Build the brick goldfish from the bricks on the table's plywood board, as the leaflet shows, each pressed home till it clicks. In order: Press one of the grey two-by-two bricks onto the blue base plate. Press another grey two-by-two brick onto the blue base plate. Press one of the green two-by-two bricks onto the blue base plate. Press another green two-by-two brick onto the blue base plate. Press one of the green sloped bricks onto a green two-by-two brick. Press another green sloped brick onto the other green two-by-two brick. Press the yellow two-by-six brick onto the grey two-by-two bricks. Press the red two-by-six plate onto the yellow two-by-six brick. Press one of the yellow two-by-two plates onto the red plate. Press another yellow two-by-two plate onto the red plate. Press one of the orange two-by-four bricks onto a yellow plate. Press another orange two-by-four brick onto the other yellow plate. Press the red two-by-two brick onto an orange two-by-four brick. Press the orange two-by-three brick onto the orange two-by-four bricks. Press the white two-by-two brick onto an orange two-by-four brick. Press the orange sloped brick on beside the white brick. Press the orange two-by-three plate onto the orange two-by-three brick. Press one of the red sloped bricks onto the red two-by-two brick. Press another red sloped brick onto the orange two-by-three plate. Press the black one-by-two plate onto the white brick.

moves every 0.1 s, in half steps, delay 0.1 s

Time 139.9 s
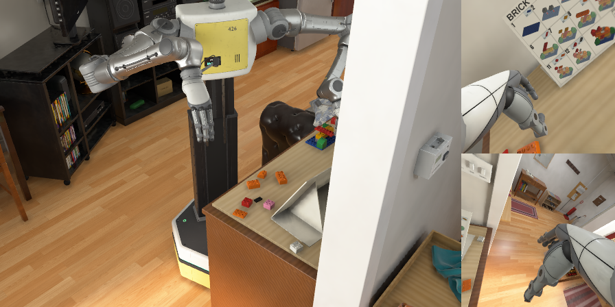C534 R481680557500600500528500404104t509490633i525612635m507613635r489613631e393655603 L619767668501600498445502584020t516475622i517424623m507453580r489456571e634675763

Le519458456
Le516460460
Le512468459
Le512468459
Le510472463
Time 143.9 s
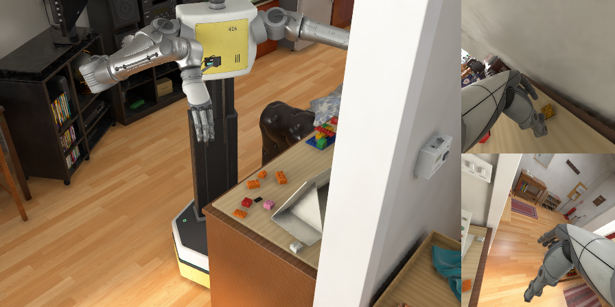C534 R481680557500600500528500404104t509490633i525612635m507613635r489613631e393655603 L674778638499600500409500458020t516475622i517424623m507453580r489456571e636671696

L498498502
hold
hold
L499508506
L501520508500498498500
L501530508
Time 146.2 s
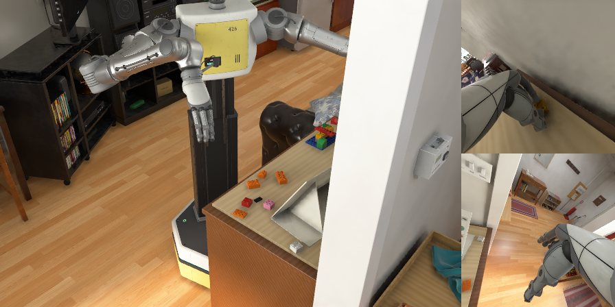C534 R481680557500600500528500404104t509490633i525612635m507613635r489613631e393655603 L675788639500600500409500458007t517466622i518432623m507453580r489456571e634679694

Lt500496500i500504500
Lt500499500i500501500
Lt500496498i501504498m500500498r500500498
Lt500495498i501505497m500500496r500500497
Lt500496499i500504498r500500497
Lt500496499m500500497r500500497
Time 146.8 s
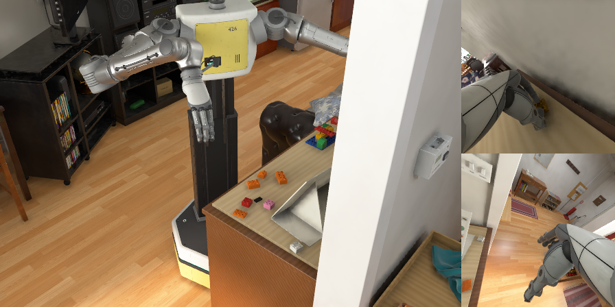C534 R481680557500600500528500404104t509490633i525612635m507613635r489613631e393655603 L675788639500600500409500458005t517465622i518434624m507453578r489456570e634679694

Lt500496499m500500497r500500497
Li501504498m500500497r500500497
Lm500500497r500500497
L498490502
L497482504m500499498r500499498
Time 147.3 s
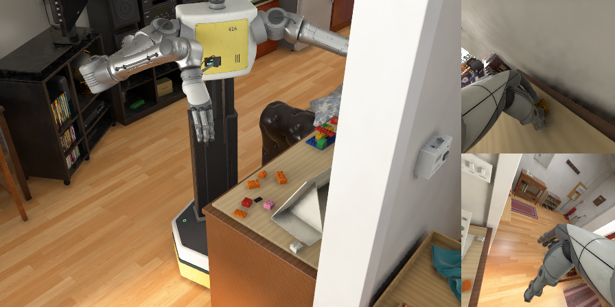C534 R481680557500600500528500404104t509490633i525612635m507613635r489613631e393655603 L675788639500600500409500458005t517465622i518434623m507453573r489456565e634679694

L497466504500504500500m500499498
L497454508500510500500t500495498r500499499e512464514
L499452520500522500500t500495498m500500499r500499499e517456531
L499456530498534500500t500495498m500500499e520456552
L496456536498544500500t501494498i501506498m500500498r500499498e519450560
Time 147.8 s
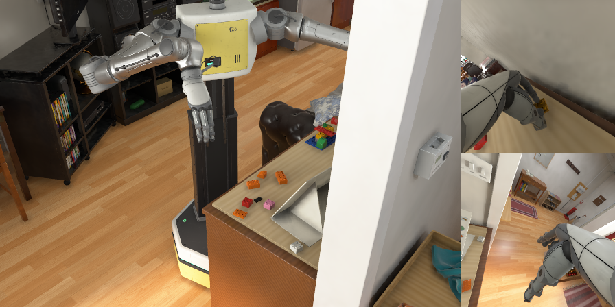C534 R481680557500600500528500404104t509490633i525612635m507613635r489613631e393656603 L675779641501600500406501466005t517465622i519434623m507452570r489455563e637671699

L489456535500550500500t500493498e516452565
L480462525500546502500t500493498i501507497m500499499e512464556
L474470514500536502500t500493498e506472541
L477478505500524500500t500493498e501478520
L482488501500514500500
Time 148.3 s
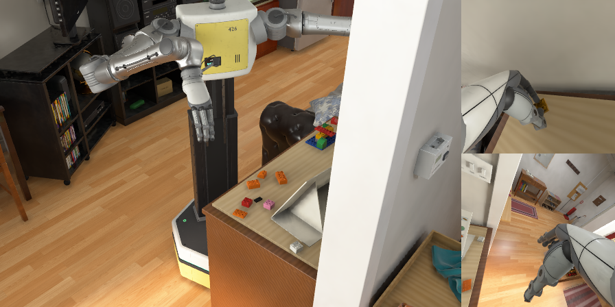C534 R481679557500600500528500404104t509490633i525612635m507613635r489613631e393655603 L672769648501600500400501505006t517464622i518434624m507451568r489454561e641659715

L490494500500508502500t500494498i501506498m500500499
Lt500496499i501504499m500501500
Lt500497499i500503499m500501502r500500501
Lt500497499m500501503r500501502
Lt500497499r500501503
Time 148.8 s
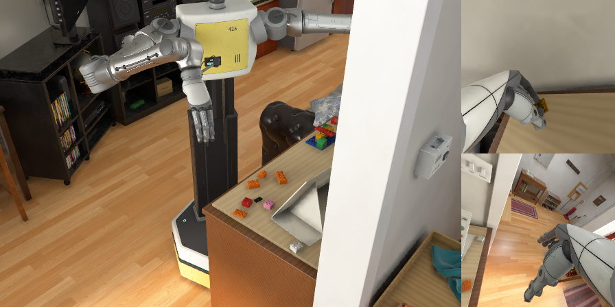C534 R481680557500600500528500404104t509490633i525612635m507613635r489613631e393655603 L670768648500600500401500512005t517464622i518434624m507452569r489454561e641657717

Lt500497499m500500502 B496494506
B488482518
B481470530
B476461539
B471454545
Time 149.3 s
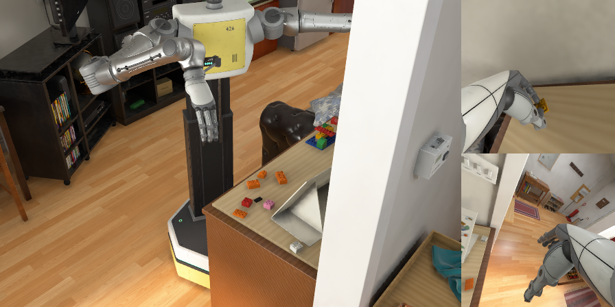C534 R483680559499600500533501406104t509490633i525612635m507613635r489613631e391655602 L667769659500600500400500507005t517464622i518434624m507452572r489455564e634657728

B469450549
B470450549
B472454546
B476462539
B482472529
